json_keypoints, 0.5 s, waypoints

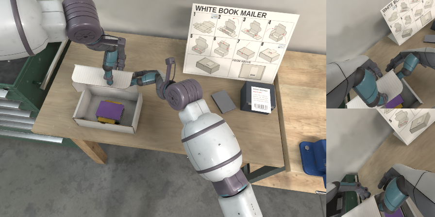R 747 -49 1044, 2 97 -26, 75 -19 -63, 39, tips 18 26 153, 30 83 154, 5 88 155. L 727 0 1092, -33 3 -94, -94 8 33, 55, tips 21 -20 153, 30 -96 154, 6 -96 154. Base. Camera 303 -221 1698, 46 5 -89, 15 -99 2
{"right": {"points": [743.9, -164.9, 1074.4, 724.5, -43.4, 1062.3, 768.8, -54.3, 1025.1], "thumb": [17.7, 26.2, 153.1], "index": [29.9, 82.7, 154.1], "middle": [5.5, 88.3, 154.7]}, "left": {"points": [766.5, -3.4, 1205.0, 691.3, 3.2, 1104.4, 762.0, -3.1, 1079.3], "thumb": [21.1, -20.0, 153.0], "index": [29.9, -95.7, 154.4], "middle": [5.6, -95.6, 154.4]}, "base": [0.0, 0.0, 0.000]}

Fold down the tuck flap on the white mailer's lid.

{"right": {"points": [742.4, -179.5, 1071.1, 715.8, -56.2, 1065.3, 774.9, -70.8, 1015.6], "thumb": [26.1, 14.0, 152.6], "index": [30.0, 94.5, 154.5], "middle": [5.4, 94.7, 154.5]}, "left": {"points": [767.5, -3.3, 1203.9, 694.5, 3.3, 1102.3, 762.4, -2.7, 1078.7], "thumb": [21.5, -23.5, 152.8], "index": [29.9, -95.9, 154.3], "middle": [5.7, -95.5, 154.9]}}
